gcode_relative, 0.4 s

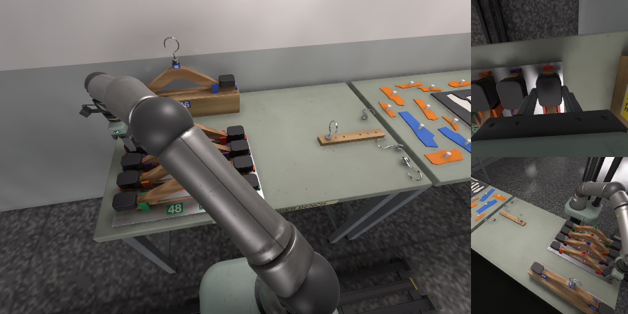R 562 417 71, 0 0 -100, 100 0 0, 47. Base. Camera 7 138 626, 61 -10 -79, -16 -99 0

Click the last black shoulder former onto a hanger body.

G91 G1 X0.4 Y0.4 Z-8.8 A0.0 B0.0 C0.0 S37.2
